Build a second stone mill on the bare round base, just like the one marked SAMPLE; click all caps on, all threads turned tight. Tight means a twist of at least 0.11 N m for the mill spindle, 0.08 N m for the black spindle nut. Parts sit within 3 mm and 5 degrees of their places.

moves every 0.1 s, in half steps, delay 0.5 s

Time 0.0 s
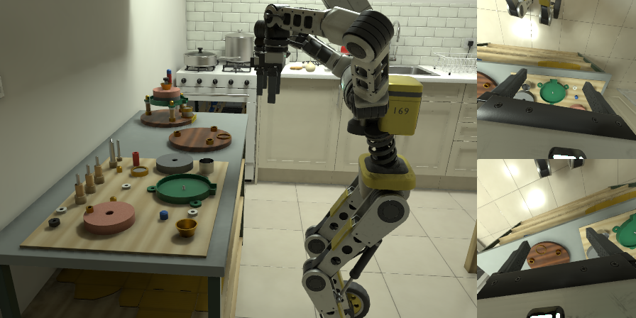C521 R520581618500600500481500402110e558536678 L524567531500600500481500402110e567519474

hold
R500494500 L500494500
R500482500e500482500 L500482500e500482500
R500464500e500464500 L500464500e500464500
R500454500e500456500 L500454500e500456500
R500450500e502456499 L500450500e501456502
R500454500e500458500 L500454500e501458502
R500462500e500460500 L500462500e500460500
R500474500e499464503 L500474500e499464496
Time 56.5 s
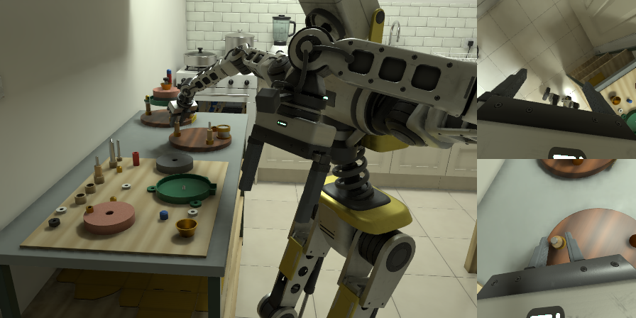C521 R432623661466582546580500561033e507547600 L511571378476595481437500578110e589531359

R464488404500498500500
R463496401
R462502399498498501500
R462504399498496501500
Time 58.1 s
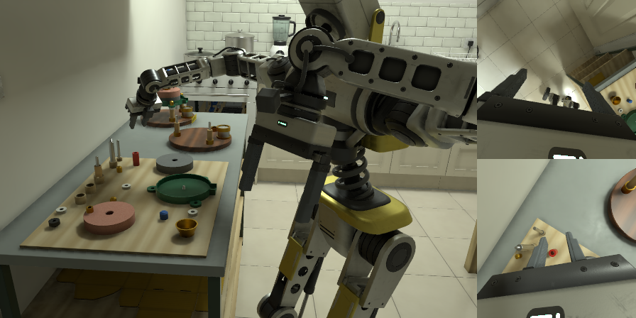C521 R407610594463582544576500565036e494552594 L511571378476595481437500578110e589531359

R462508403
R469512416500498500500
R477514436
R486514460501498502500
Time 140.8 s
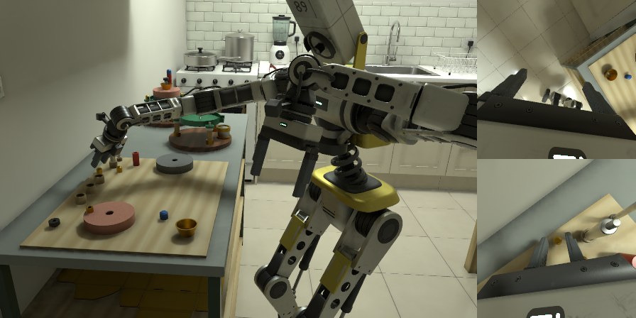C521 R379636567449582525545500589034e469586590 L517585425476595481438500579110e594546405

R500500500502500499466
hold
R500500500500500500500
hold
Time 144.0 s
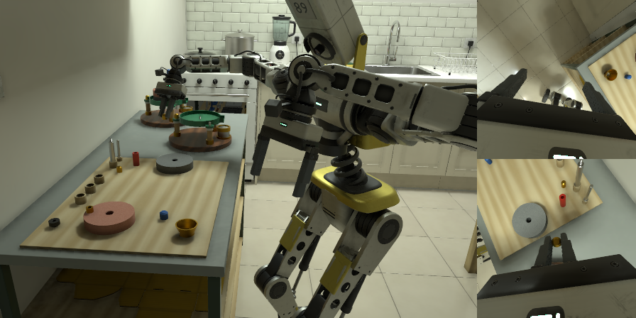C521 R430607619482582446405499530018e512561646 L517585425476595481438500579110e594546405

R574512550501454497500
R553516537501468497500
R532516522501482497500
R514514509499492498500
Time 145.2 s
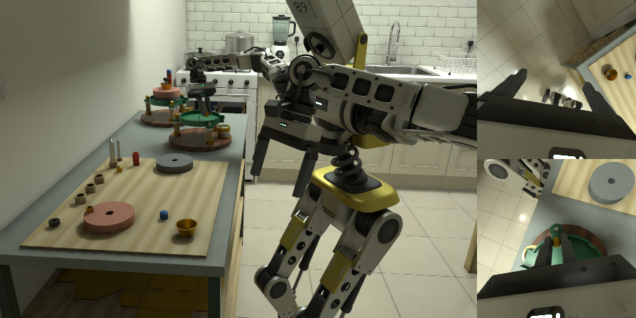C521 R467611642527582449412500453018e520556648 L517585425476595481438500579110e594546405

R502516493
R499516498
R500514500
R500514500
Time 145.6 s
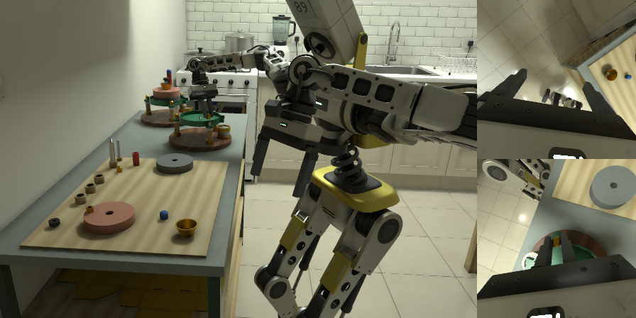C521 R470612637526582450412499453018e524555649 L517585425476595481438500579110e594546405

R500510500
R500506500
hold
hold
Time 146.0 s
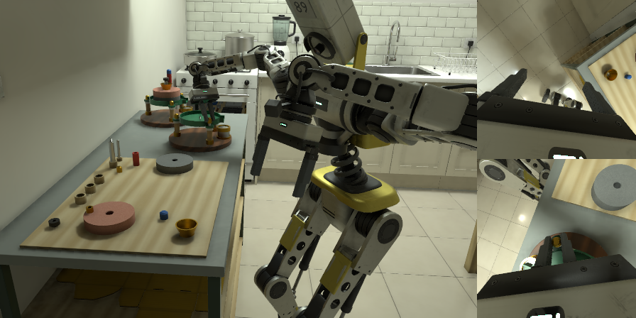C521 R471616635526582449412500453018e525554649 L517585425476595481438500579110e594546405

hold
R500500500500500500511
hold
hold
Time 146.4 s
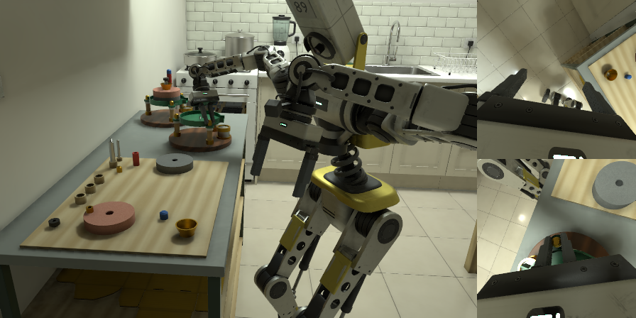C521 R471617635526582449412500453018e525555649 L517585425476595481438500579110e594546405

hold
R500492500
R500478500
R500472500
R500478500
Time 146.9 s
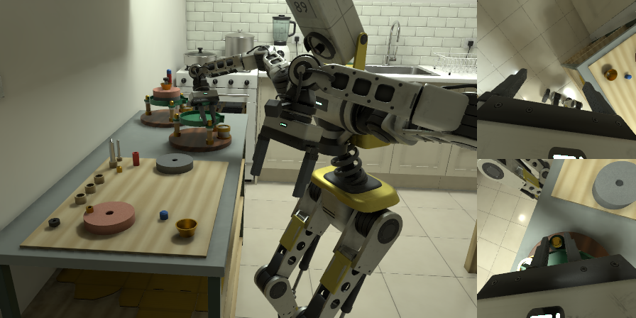C521 R471618635526582449412500453029e525555649 L517585425476595481438500579110e594546405

R500488500
hold
R501500497
R499502498500500500471
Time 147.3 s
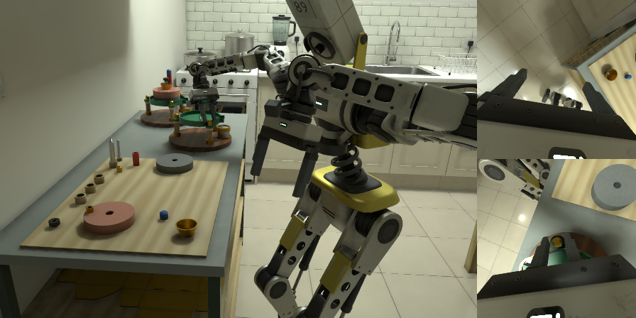C521 R471614635526582449412500453029e525554649 L517585425476595481438500579110e594546405

hold
R500500500
hold
R500500500
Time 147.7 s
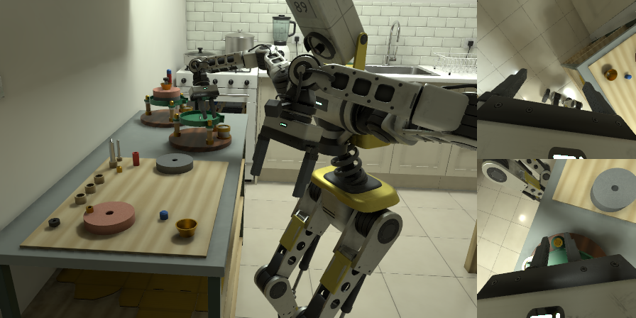C521 R471612635526582449412500453029e526554649 L517585425476595481438500579110e594546405

R500504500
R500506500
R500508500
R500508500
hold
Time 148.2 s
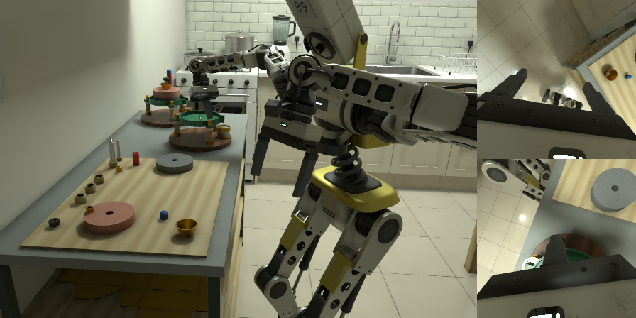C521 R471612635526582450412500453000e526554649 L517585425476595481438500579110e594546405

hold
R500516500
R500524500
R500530500
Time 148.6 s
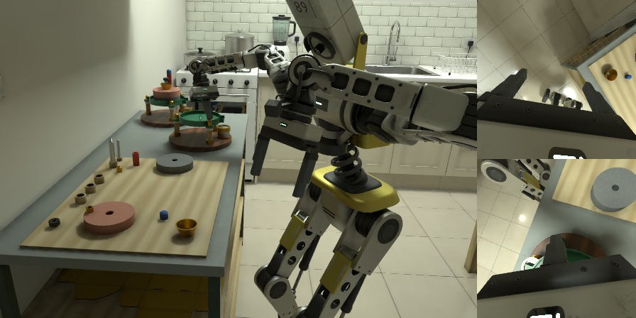C521 R471613635526582449412499453000e525554649 L517585425476595481438500579110e594546405

R500532500
R500534500
R500532500
R500524500
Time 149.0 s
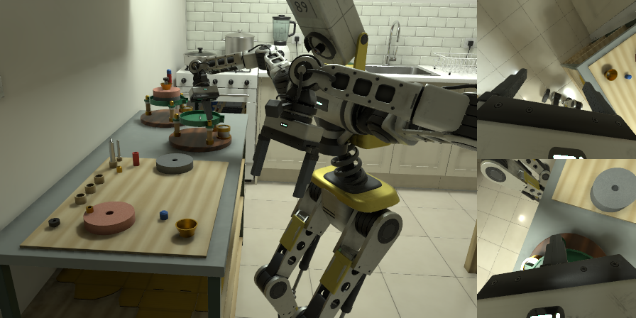C521 R471613635526582449412499453000e525554649 L517585425476595481438500579110e594546405

R500516500
R500510500
R500506500
hold
hold
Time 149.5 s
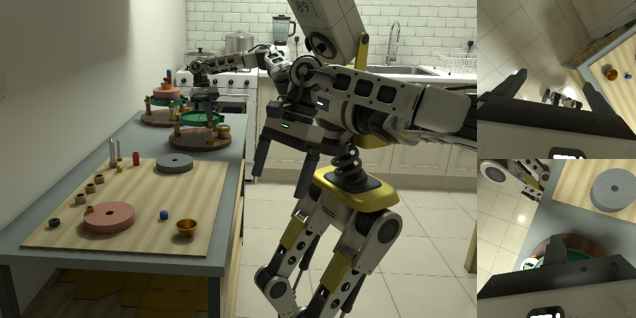C521 R471613635526582448411498453000e525554649 L517586425476595481438500579110e594546405

R500490500
R497476497503502501500
R486468486503512501500
R469472471503524501534e503502501
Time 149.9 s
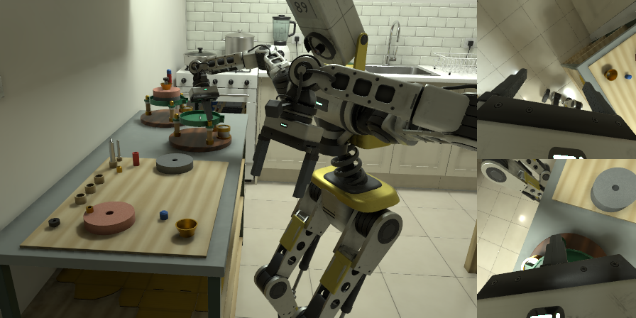C521 R471613635526582449412499453000e525554649 L517585425476595481438500579110e594546405

R447484452507540502500e498506501
R430498437510552503500
R425508429510558503500
R423514429510562503500
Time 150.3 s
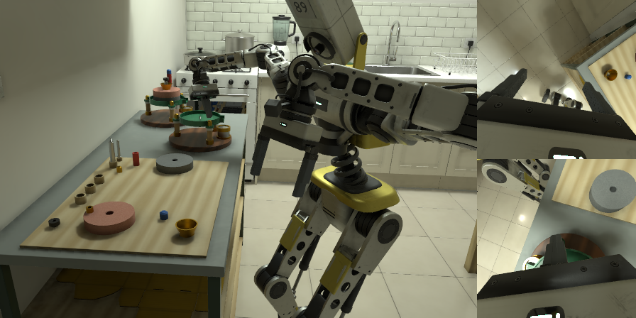C521 R469609634524583449410500457000e526553649 L517585425476595481438500579110e594546405

R423520429511562500500
R423522431510562498500
R423522431510562498500
R424522433510562498500
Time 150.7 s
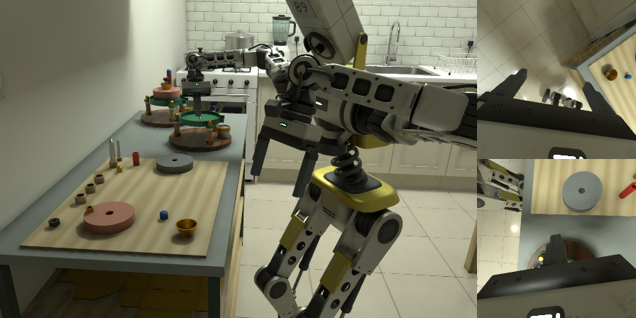C521 R458607623508586449401500485000e526554649 L517585425476595481438500579110e594546405

R424522433509562496500
R426524432509562494500
R427524434509562494500
R427522434509562494500
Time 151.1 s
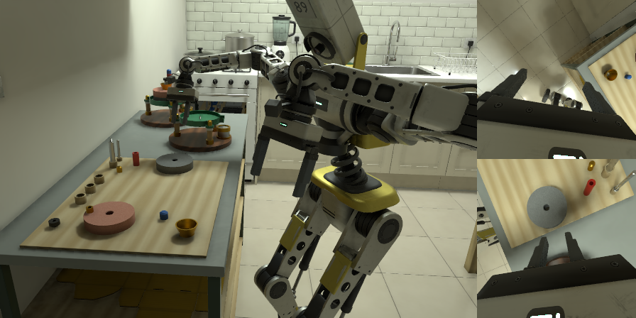C521 R441611608487590458405501531034e520554648 L517585425476595481438500579110e594546405

R429524434506562493500e414562429
R429528434505562491500e418548416
R432534437505560491500
R438542441505556491500
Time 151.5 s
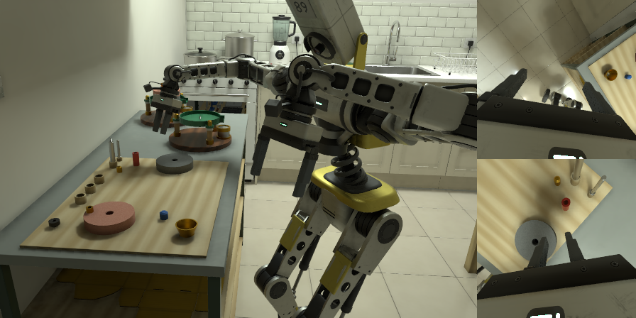C521 R425616594474593473429501570034e505563643 L517585425476595481438500579110e594546405

R454546454503542492500
R471542471500526496500
R487532488502514499500
R494520496
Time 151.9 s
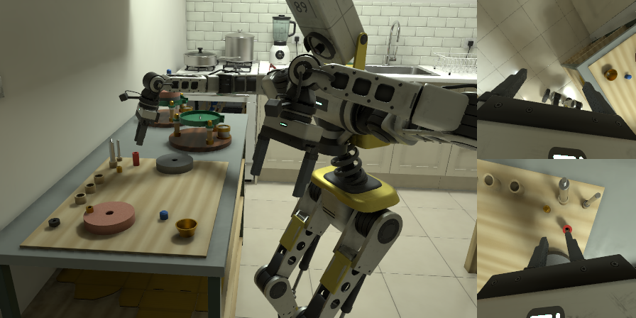C521 R409622580472595489467501595034e486577628 L517585425476595481438500579110e594546405

R497510499500502500500
R500504500
hold
hold
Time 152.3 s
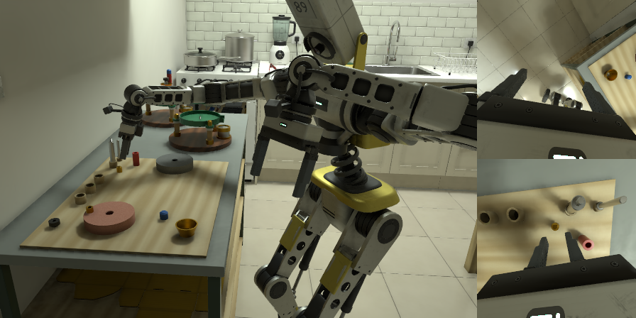C521 R400630571475597498494500600034e475583611 L517585425476595481438500579110e594546405

R485512500
R471524498501498502500
R476536499
R485542500
R494536500
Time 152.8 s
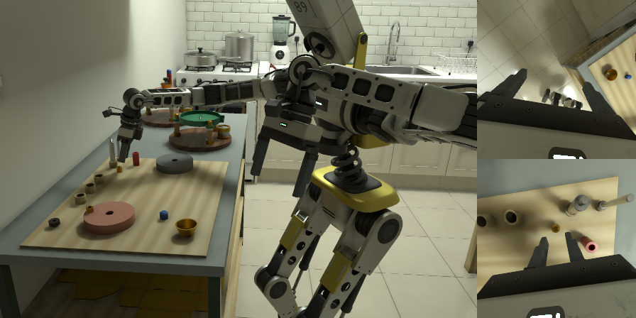C521 R400632571475597499496500600034e475584609 L517585425476595481438500579110e594546405

R497522499
R501510502
hold
hold
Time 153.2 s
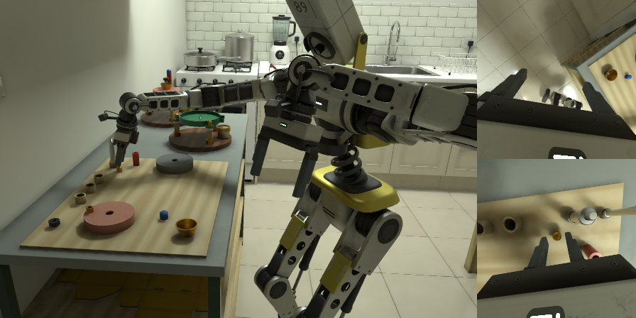C521 R396637570474597499495500600034e473585605 L517585425476595481438500579110e594546405

R500498500500500500466
hold
hold
hold
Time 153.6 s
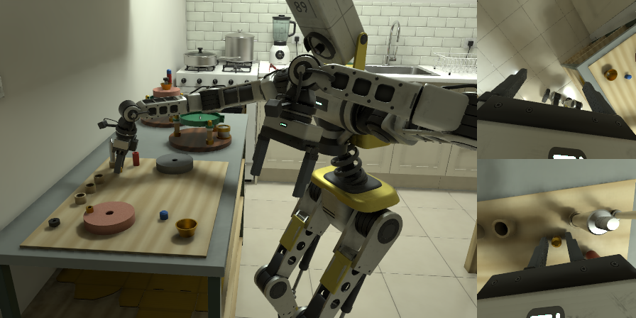C521 R395643571474597499495500600034e474587604 L517585425476595481438500579110e594546405

hold
hold
R500480500500502500500
R501458504500504500500
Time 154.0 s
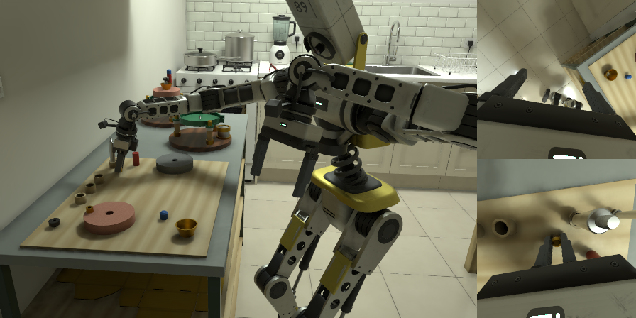C521 R395642571474597499495500600018e474587604 L517585425476595481438500579110e594546405

R511438517500510500500
R521426532500518500500
R534428553500530500500
R544438569499538498500
R552452578499544498500
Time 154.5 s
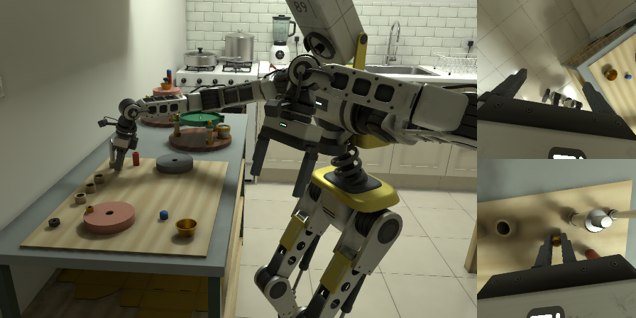C521 R395639571474597499496500600018e473586604 L517585425476595481438500579110e594546405

R557464585500548500500
R559474589500552500500
R559478589499552498500
R559480589499552498500
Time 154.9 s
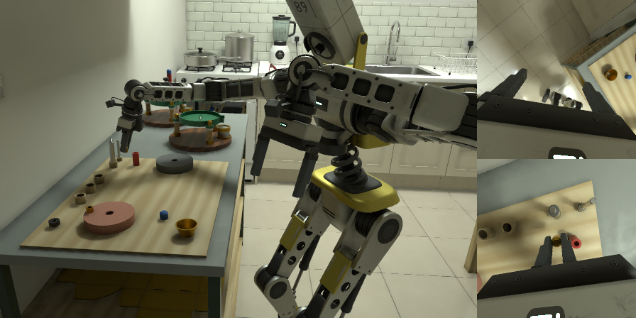C521 R402623582474596505517500598018e478580616 L517585425476595481438500579110e594546405

R559480589501552497500
R561480588501550497500
R561480588499550498500
R561480588500550500500
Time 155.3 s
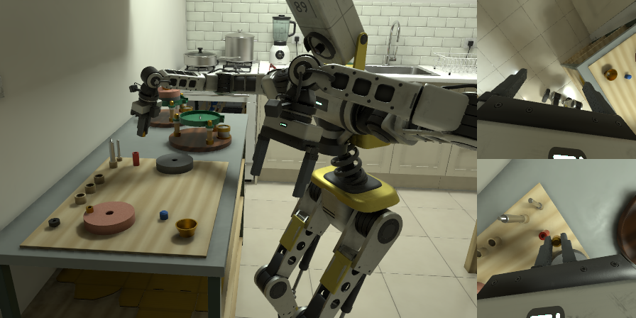C521 R413617598476596513548500588018e485576627 L517585425476595481438500579110e594546405

R560480586500550500500
R560478586499550498500
R560478586499552498500
R560480586502552499500e554472517
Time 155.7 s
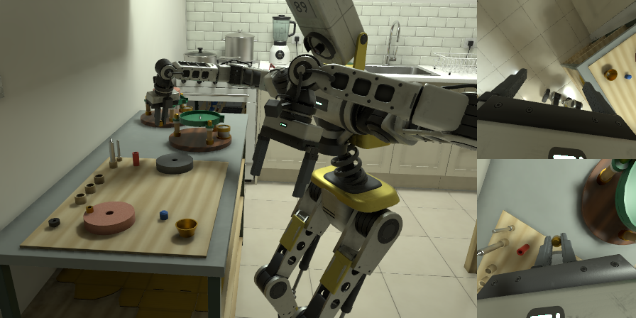C521 R426612617484597520578500563018e497569638 L517585425476595481438500579110e594546405

R560480586502550499500
R560480586499550498500
R562482585499550498500
R561488583500550500500
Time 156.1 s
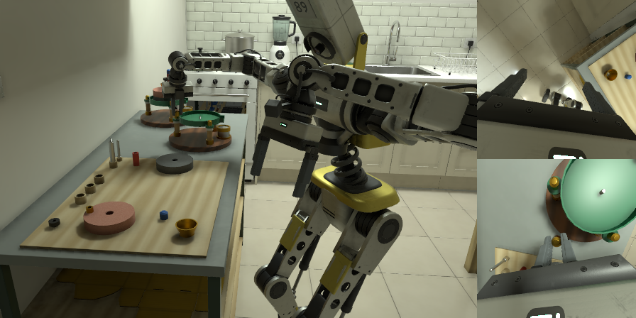C521 R440608636493597525596500529018e511559645 L517585425476595481438500579110e594546405

R558494582502550499500
R554508576502546499500
R547524563500538500500
R532534543500526500500
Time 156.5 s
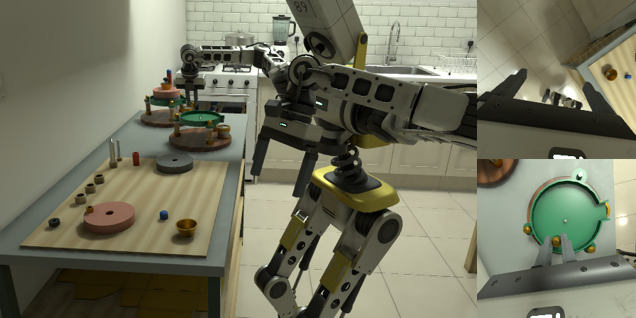C521 R453604655503597525600499491018e522553648 L517585425476595481438500579110e594546405

R516538524500514500500e503510503
R506530509500506500500
R501518502
R500508500
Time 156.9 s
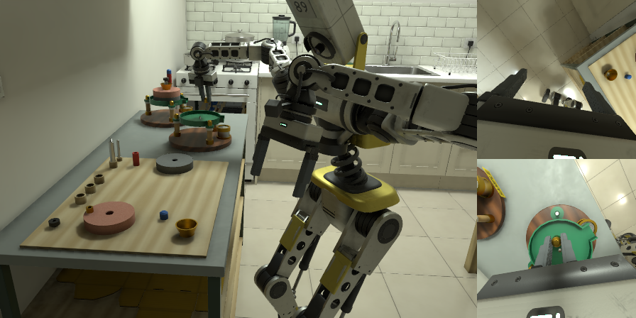C521 R467605673513597522588499453018e531548649 L517585425476595481438500579110e594546405

hold
R500500500
hold
R501500502
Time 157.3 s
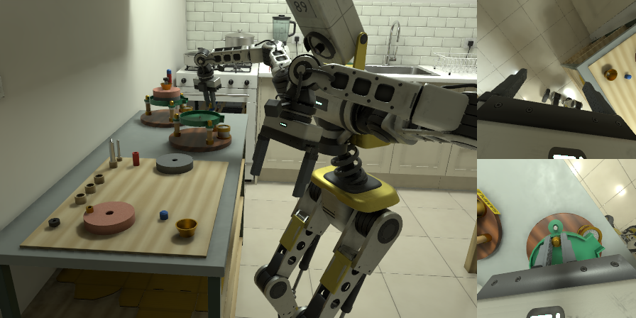C521 R469611676514597521585499447018e531550649 L517585425476595481438500579110e594546405

R510504513
R516508524
R515512522
R508516514503500501500
R502518506
R500518500500500500500
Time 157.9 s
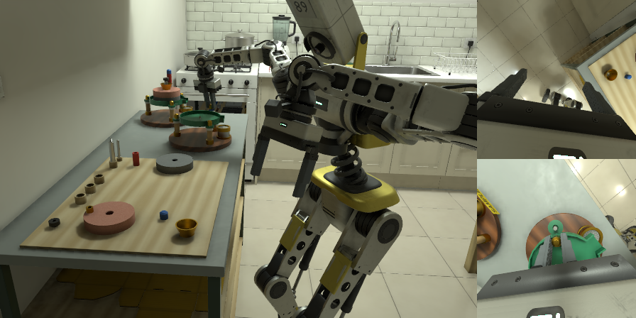C521 R469612676514597521585499447018e531550649 L517585425476595481438500579110e594546405

R502516499
R500512500
hold
hold
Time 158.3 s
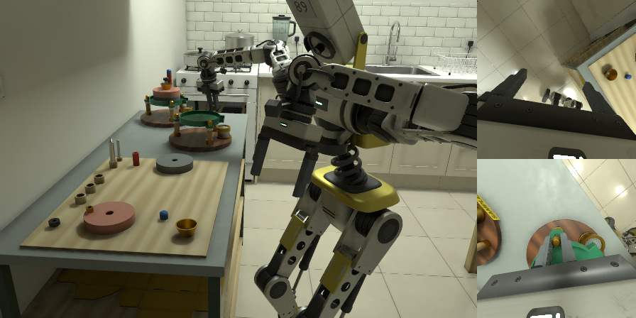C521 R472614681514597522585500447018e533550649 L517585425476595481438500579110e594546405

hold
R500500500500500500511
hold
hold
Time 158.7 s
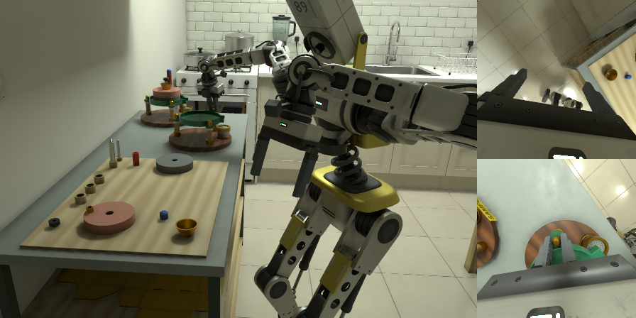C521 R472618681514597522585500447018e532550649 L517585425476595481438500579110e594546405

hold
R500492500
R500480500
R500474500
R500478500
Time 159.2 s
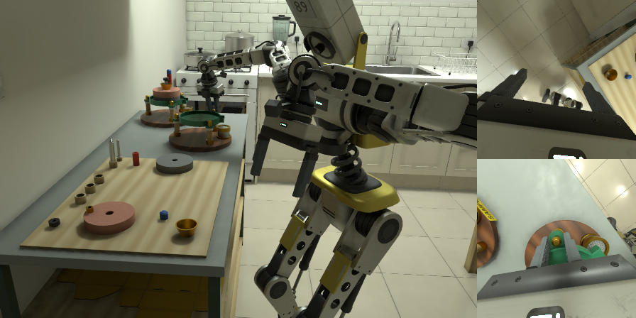C521 R472618681514597522585500447029e532550649 L517585425476595481438500579110e594546405

R503486503
R505496507
R506502509
hold
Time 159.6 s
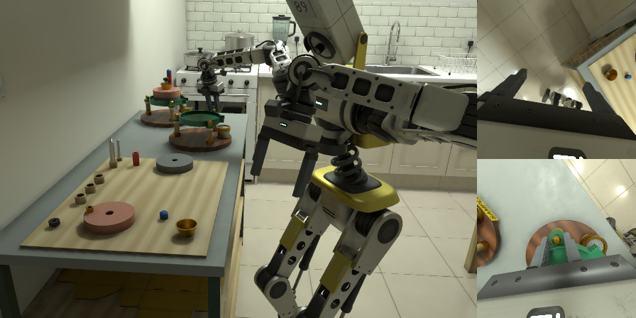C521 R472615681514597522585500447029e533550649 L517585425476595481438500579110e594546405

hold
R498500501500500500471
hold
R500500500
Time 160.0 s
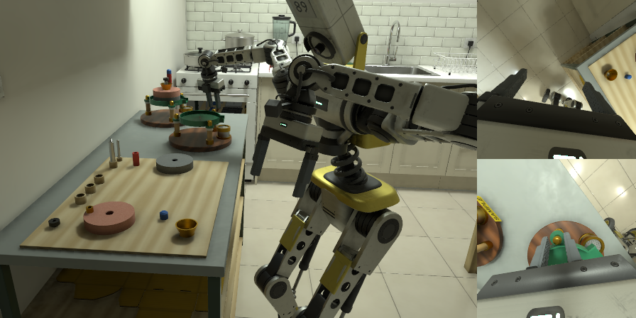C521 R473613682514597522585500447029e533549649 L517585425476595481438500579110e594546405

hold
hold
R500504500
R500506500
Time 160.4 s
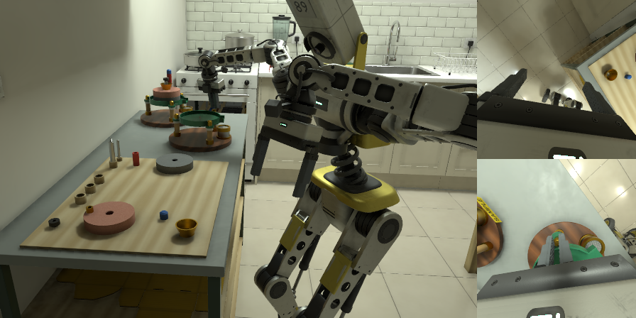C521 R473613682514597522585500447000e533549649 L517585425476595481438500579110e594546405

R499508498
R499508498
hold
hold
R500516500
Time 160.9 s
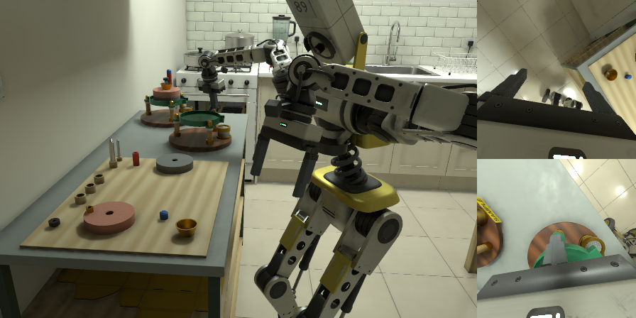C521 R473614682514597522585500447000e533549649 L517585425476595481438500579110e594546405

R500524500e501512502
R500528500
R500532500
hold
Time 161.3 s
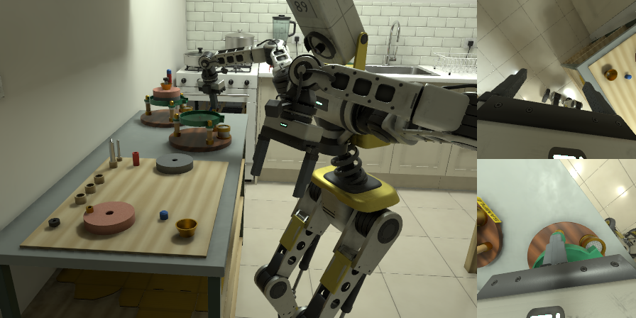C521 R473614682514597522585500447000e533549649 L517585425476595481438500579110e594546405

hold
R498524501
R500516500
R500510500
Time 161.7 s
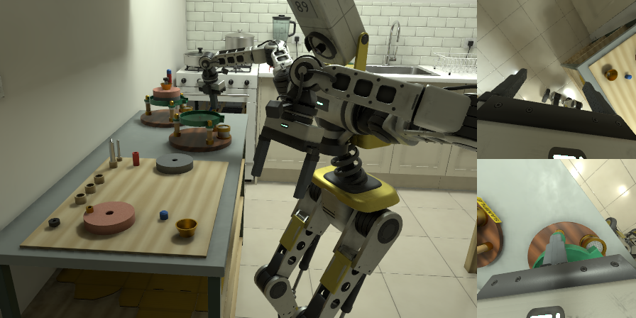C521 R473614682513597523585501447000e534550649 L517586425476595481438500579110e594546405

R500506500
hold
hold
R499490498
R497474497500498500500
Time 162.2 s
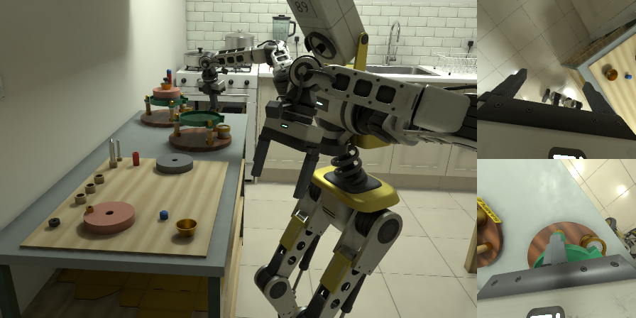C521 R473614682513597522585501447000e534550649 L517586425476595481438500579110e594546405

R488462485502492499500
R476464466502486499533
R457474446502476499500
R445482431504470499500
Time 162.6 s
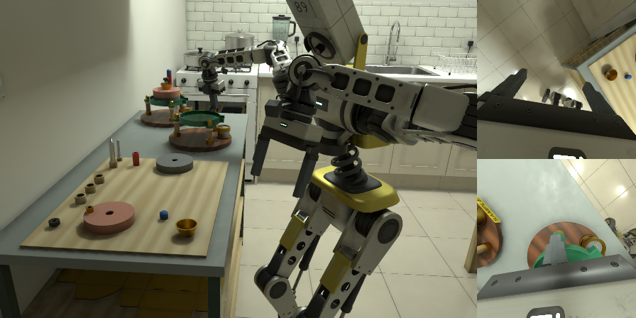C521 R473614682514597522585500447000e534550649 L517585425476595481438500579110e594546405

R440490425504466499500e461516498
R439498423504466499500
R438502424504466499500
R439504423504466499500
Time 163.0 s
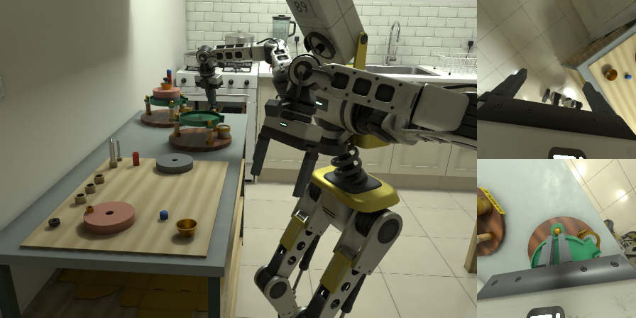C521 R469607677512596524589500454025e533548649 L517585425476595481438500579110e594546405

R439504421503466501500
R439502421503466501500
R437502422504466500500
R437504422504464500500
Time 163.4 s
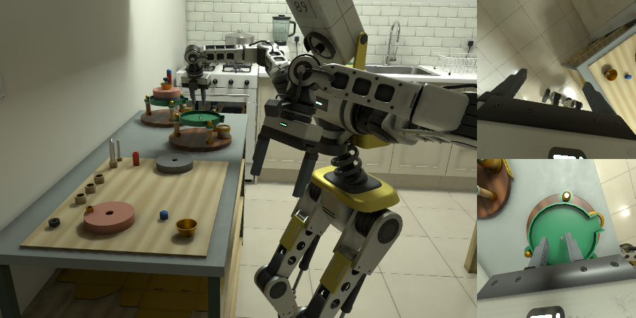C521 R454605659506595530598500481033e523552648 L517585425476595481438500579110e594546405

R438504424503466501500
R439504423503466501500
R439504421504466500500
R436504420504466500500
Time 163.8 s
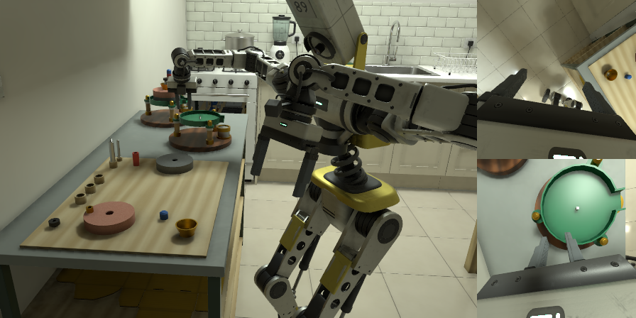C521 R442605644498595533600500504033e514557646 L517585425476595481438500579110e594546405

R436502420503466503500e447528452
R439502421503464503500
R439502421503464503500
R438504419503466503500
